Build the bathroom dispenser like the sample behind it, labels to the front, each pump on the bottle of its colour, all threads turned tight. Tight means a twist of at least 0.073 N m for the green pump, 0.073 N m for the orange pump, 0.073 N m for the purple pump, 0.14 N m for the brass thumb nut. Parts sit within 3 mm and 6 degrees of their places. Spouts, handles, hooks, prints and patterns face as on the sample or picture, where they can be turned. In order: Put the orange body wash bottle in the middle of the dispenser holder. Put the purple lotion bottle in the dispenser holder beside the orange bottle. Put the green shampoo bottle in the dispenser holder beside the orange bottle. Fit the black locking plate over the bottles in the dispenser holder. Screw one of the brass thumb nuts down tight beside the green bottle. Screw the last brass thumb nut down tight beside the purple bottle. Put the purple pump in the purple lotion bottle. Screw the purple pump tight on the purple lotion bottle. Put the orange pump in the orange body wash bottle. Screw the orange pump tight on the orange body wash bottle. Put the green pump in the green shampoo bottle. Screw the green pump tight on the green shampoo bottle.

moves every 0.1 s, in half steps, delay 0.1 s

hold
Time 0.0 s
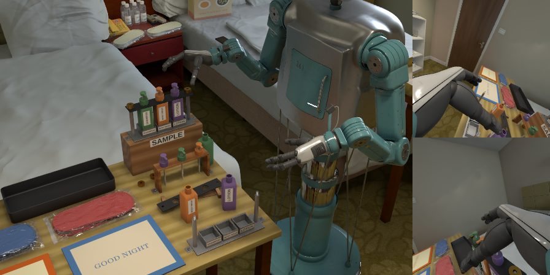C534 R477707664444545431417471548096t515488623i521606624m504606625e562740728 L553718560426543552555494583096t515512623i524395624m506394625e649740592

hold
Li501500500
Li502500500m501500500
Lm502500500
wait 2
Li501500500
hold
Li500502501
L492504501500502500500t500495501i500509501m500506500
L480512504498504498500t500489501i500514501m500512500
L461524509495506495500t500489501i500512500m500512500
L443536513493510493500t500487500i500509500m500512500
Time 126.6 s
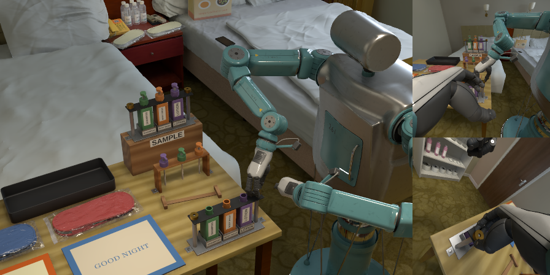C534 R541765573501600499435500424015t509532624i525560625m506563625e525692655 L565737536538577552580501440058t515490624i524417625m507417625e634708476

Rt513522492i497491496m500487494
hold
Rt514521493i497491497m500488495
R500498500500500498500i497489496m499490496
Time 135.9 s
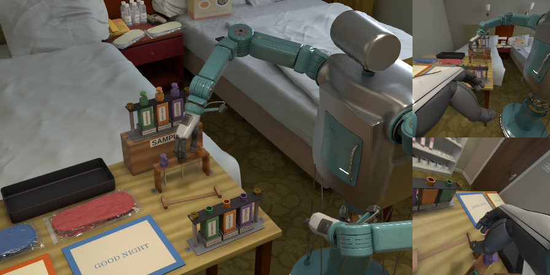C534 R479751610500600499440499420030t515524624i524569625m506570625e531689690 L581737499538577552580500441058t515490624i524417625m507417625e649705475

R416516551
R434522538
R460526523502498502500
R481522510
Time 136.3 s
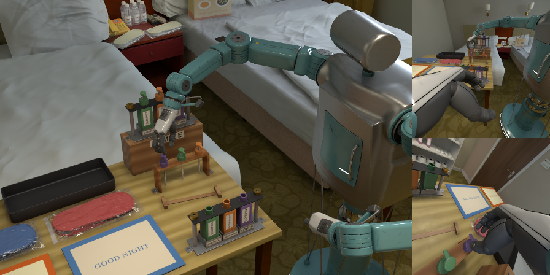C534 R465754619501600499441500419030t515524624i524569625m506570625e530694687 L580736499538577552580500441058t515490624i524417625m507417625e649705475

R494512503
hold
hold
hold
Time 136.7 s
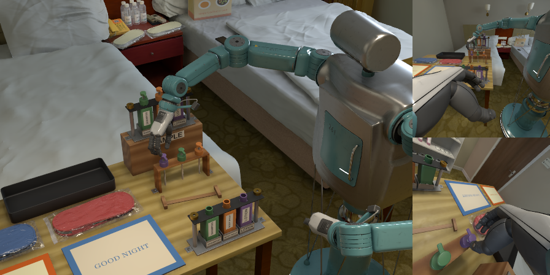C534 R462757621500600500442500419030t515524624i524569625m506570625e529696686 L581736499538577552580500441058t515490624i524417625m507417625e649705475

hold
R500516500t500495500i500506500m501505500
R502534500t500494500m501506500
R502550500e497516492
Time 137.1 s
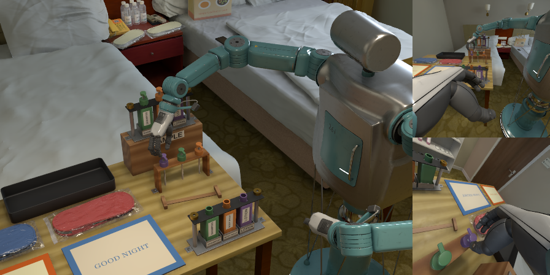C534 R462760621500600500442500419038t515521625i524573625m507573625e529697686 L581736499538577552580500441058t515490624i524417625m507417625e649705475

R500552500m500502500
R500544500
R500532500
R500516498
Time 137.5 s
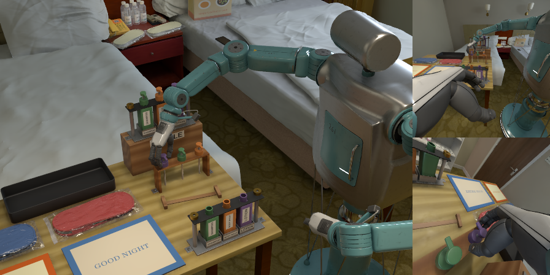C534 R462769621500600500442500419042t515518624i524575625m507575625e528701684 L580737499538577552580500441058t515490624i524417625m507417625e649705475

hold
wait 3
Rt500506500i500495500m500495500
hold
Ri500495500m500495500
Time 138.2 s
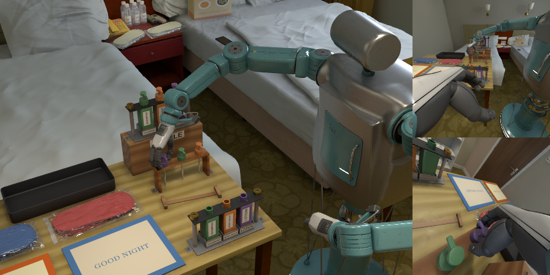C534 R462770621500600500442500419037t515521625i524573625m507573625e528701684 L581736499538577552580500441058t515490624i524417625m507417625e649705475

Rt500505500i500495500m500495500
Rt500504500i500495500m500495500
Rt500502500i500499500m500499500
Rt501510498i499496499m500496499
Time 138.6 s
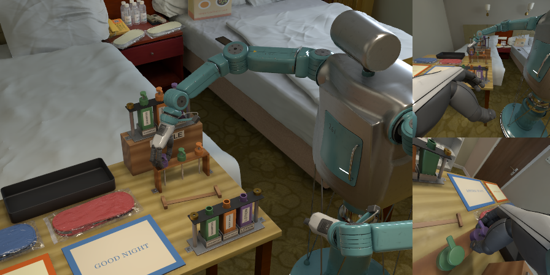C534 R462770621500600500442500419027t515525625i524567626m507568626e528701684 L581736499538577552580500441058t515490624i524417625m507417625e649705475

Rt501517495i499493498m499493497
Rt501518494i499492497m499491496
Rt501517495i499490497m499490496
Rm500490497
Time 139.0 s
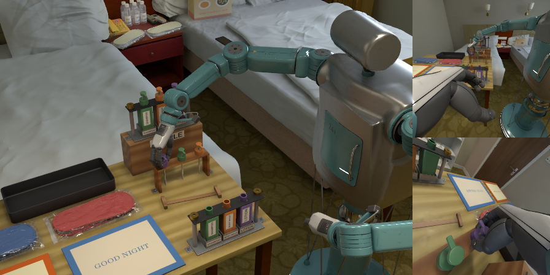C534 R462770621500600500442500419024t515528624i524567625m506567625e528701684 L581736499538577552580500441058t515490624i524417625m507417625e649705475

Rt501519495i499490498m500490497
hold
R500498500
R500484500t501517495i499492498m500491497
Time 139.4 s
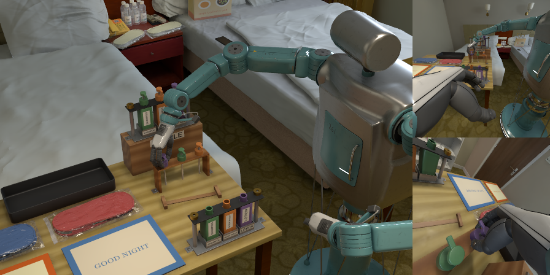C534 R462770621500600500442500419024t515528624i524566625m506567625e528701684 L581736499538577552580500441058t515490624i524417625m507417625e649705475

R500464500t501514496i499493498m500493497
R500436500t501512497i499494499m500493498
R500416500500504500500t501511497i499495499m500494498
R500408500500516500500t501510498e508446513
